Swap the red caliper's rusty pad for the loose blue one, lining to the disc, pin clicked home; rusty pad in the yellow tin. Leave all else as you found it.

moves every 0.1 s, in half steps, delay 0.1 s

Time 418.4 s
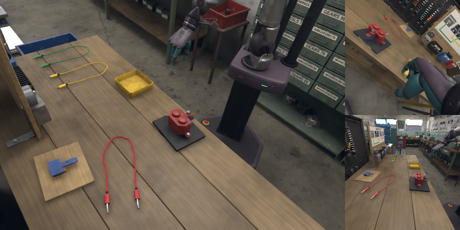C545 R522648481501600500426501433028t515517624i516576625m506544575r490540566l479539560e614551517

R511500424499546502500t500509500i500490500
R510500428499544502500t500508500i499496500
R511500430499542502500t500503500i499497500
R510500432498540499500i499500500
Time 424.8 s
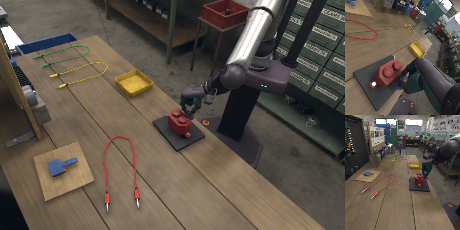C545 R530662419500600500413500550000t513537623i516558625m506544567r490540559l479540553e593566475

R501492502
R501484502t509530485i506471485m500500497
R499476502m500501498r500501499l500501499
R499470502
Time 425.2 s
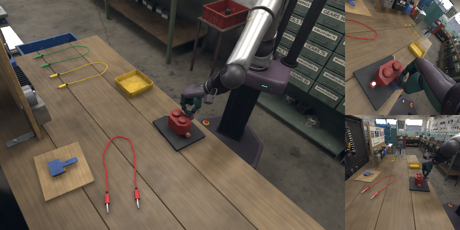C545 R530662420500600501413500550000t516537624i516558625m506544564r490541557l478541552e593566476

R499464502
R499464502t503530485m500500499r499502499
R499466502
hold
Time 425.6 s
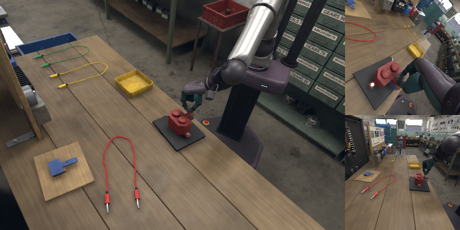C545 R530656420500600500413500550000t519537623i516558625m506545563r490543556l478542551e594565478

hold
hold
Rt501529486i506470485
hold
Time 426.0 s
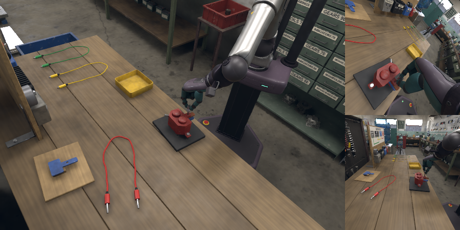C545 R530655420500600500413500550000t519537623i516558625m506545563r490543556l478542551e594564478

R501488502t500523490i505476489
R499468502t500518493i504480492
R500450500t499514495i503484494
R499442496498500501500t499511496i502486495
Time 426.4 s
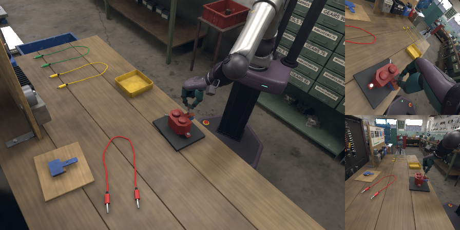C545 R530652420500600500413500550000t517537623i519559625m506545563r490543556l478542551e595564478

R497448474491500503500t500510497i498487495
R493454441481498509500t502509497i500489496e497504495
R490468411473496515500t502508498i501491497e493512481
R489482392465494519500t502508498
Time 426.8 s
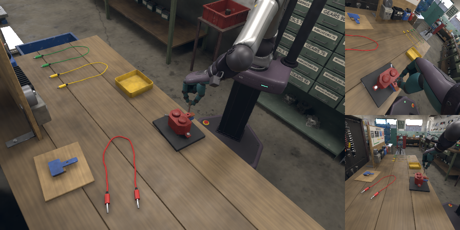C545 R529643411496600492413500549001t516535624i516558625m506545562r490543556l478542551e595564479

R490494382461494519500t501507498i501492498
R489504379460494521500
R488520383460494521500i501493498
R489542388465494519500
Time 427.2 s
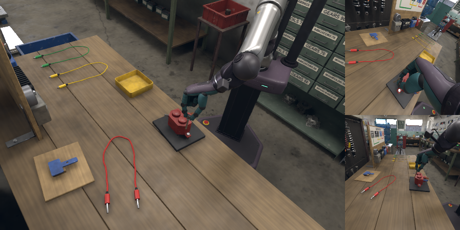C545 R527643390485594470411501546001t516535624i516559626m506545562r490543556l478542551e595568472

R489562394468496515500
R489580400473496515500
R491590407475496513500e491570426
R491592414478496512500m500500501
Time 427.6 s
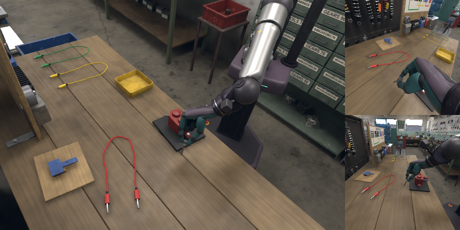C545 R525653373479587456410500544001t516535624i516559626m506545562r490543556l478542551e595574463

R493590429483498509500t500507498
R494584452488498507500
R500572481
R507556511
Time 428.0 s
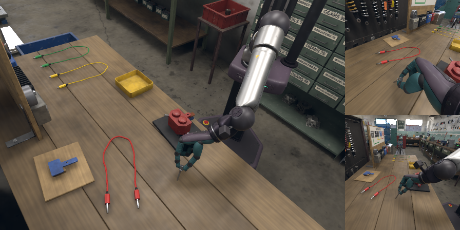C545 R523670361475582448410500543001t516535624i516559626m506545563r490543556l478542551e594588450

R512544529
R515540534
R512536529
R510534522
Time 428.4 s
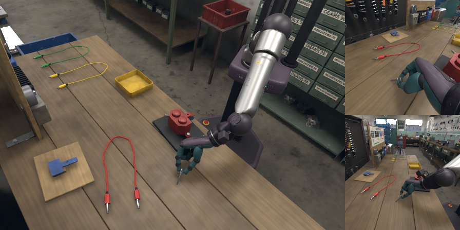C545 R525676365475581447410500543001t516535624i516559626m506545563r490543556l478542551e596588450

R505524516
R503514511
hold
hold
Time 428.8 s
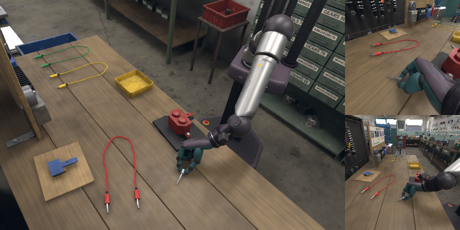C545 R526680367475581447410500543001t516535624i516559625m506545563r490543556l478542551e597588449

R499500502
hold
Rt501505498i501495498
Rt500502500i500498500
Rt500499500i500501500
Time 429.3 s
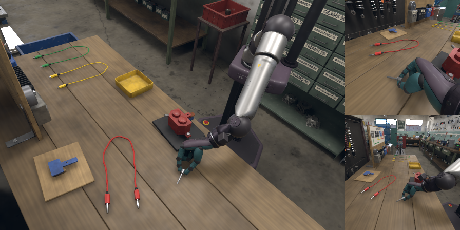C545 R526680367475581447410500543002t516535624i516559625m506545563r490543556l478542551e597588449

Rt500497500i500503500
Rt500495500i499505500
Rt500492500i499507500m500500502r500498504l500499501
Rt499495500m500499507r500499504l501498505
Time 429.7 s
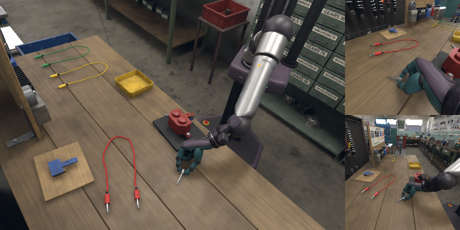C545 R526680367475581447410500543008t516531624i515563626m506545563r490543556l478542551e597588449

Rm500500505r500498507l500499504
Rm500500503l500499503
Rm500500502r500500503l500500502
R499494502r500500502
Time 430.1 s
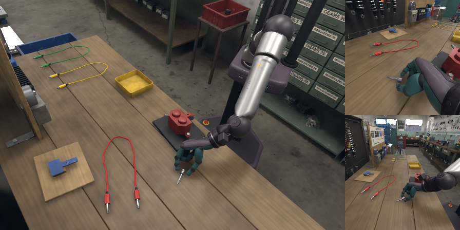C545 R526680367475581447410500543014t515527624i515568626m507544569r490540563l478540556e597588449

R499476504m500500502r500500502l501500502
R501454504501504498500m500500502
R500448506506508495500m500500502r500500502l500500502e483480520
R500454506509510492500m500500502l500500502e478488516
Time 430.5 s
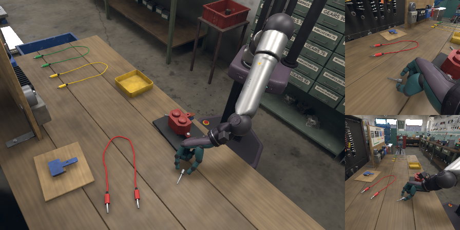C545 R526676367475581448410500544014t515527624i515568626m507544571r490541565l478540558e597586451

R498472508509508492500m500500502
Rm499500502
R501494504
Rm500500501
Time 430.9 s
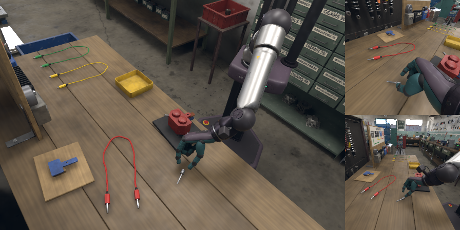C545 R526672368476584452412501547013t515527624i515568626m507543573r490541566l478539559e595585452

hold
hold
R499498502t500499500i500501500m500500501
Rt500491502i500511502m499500509
Rt500477503i504524502m498514535
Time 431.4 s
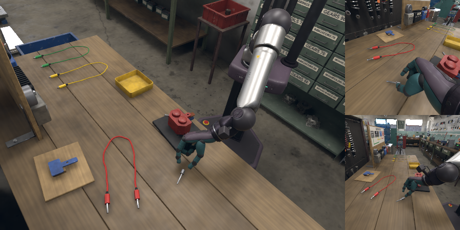C545 R527672368476585453412501547014t515527624i515568626m507543575r490541566l478540559e595585453

Rt500467500i508532499m498542548
Rt501470497i507525497m500555540
Ri505515496m502545516
Ri502506498m502527502
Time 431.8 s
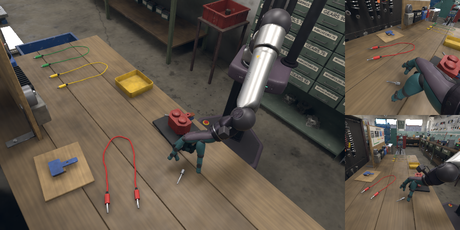C545 R527672368476585452412501547093t515491624i522603625m505594626r490541566l478540559e595585452

Rt500497499m501513499
hold
hold
hold
hold
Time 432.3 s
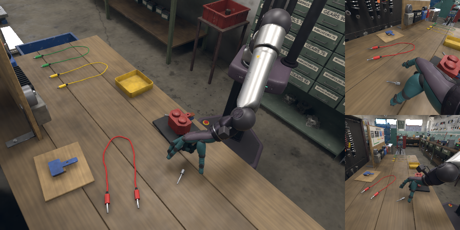C545 R527672368476585452412501547096t515488623i523604625m506607626r490541566l478540559e595585453

R501494504t500502501i501499500m500499500
R501476517503504497500t500517502i501489501m500488500
R505454533506506495500i500490500
R507426552509510492500t500512501i500493499m500489500
R509408566512512489500t500505500i500493499m500488500
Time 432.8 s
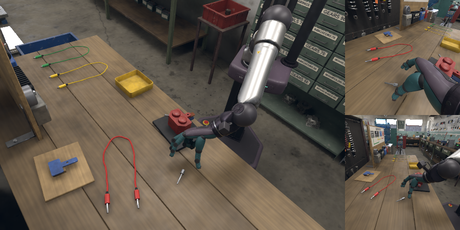C545 R527666373476586455413502550076t515503626i524592626m506595626r490541566l478540559e595581456

R509396572514514488500i500489500m500488500
R509396578515516486500t500501498i500488500m500488500
R511404585517518484500t500506499i500489500m500488500
R513418594522522482500t500509500i500488500m500488500
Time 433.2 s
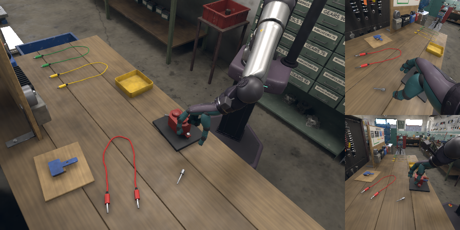C545 R529651383479591463418504557061t515505625i524581626m506582626r490541566l478540559e596573464

R511444600525524480500t500510500i500493500m500489500
R511466602528526477500t500511500i500494500m500494500e491482531
R511484602528528477500t500510500i500497500
R511494602528528477500t500502499i500497499m500498499
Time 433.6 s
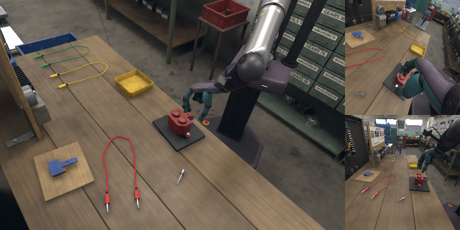C545 R531641403487597481428504570036t515519625i524571626m506570626r490541566l478540559e596567472

R513510602528528477500t500511498i499492499m500493498r500500498l501500498
R510528597526528477500t500503500i500498500m500498500r500499500l501500500
R508560576520522481500t500511498i500496499m500496499r500500498l501500499
R505590552514514488500t500499501i501504501m500504501r500500501l500500501
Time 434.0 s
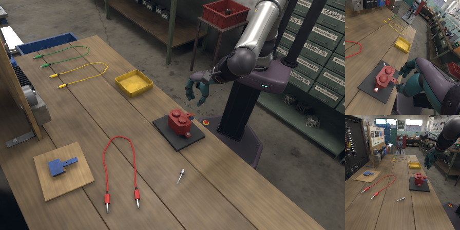C545 R534645419497600496440501580025t515526624i523566625m506566625r490540566l479539559e594566474

R502602528508508494500
R500598513i500504501
R500580506e480526477
R501564502
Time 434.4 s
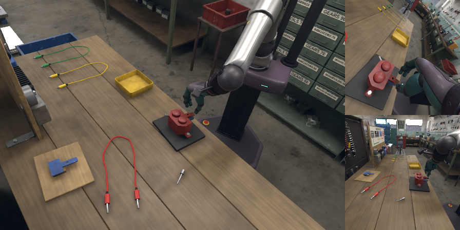C545 R534660422500600500443500582029t515525625i524569626m506569625r490540566l479539559e592569470

R501540502
hold
hold
hold
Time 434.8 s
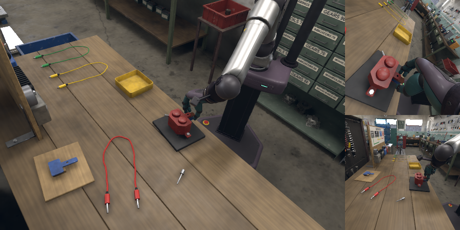C545 R534667422500600500443500582030t515525625i524569626m506569625r490540566l479539559e590572468

hold
Rt500506500i500494500m500495500
hold
Rt500506500i500494500m500495500
Rt500505500i500493500m500495500
Rt500505500i500494500m500495500
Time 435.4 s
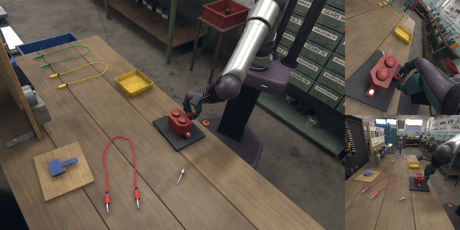C545 R534667422500600500443500582019t515530625i524564626m506564625r490540566l479539559e590572468

Rt500502500i500498500m500495500
Rt500505498i499495498m500498499
Rt501514495i499492497m500495497r500500498l500500498
Rt502522492i498488496m499492495r500500497
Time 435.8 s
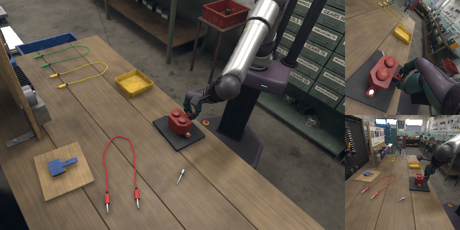C545 R534667422500600500443500582015t515531625i524561626m506561626r490540566l479539559e590572468

Rt502523491i498487495m499490495l501500497
Rt502522492r500500497
Rr500500497l501501498
Rl501501498
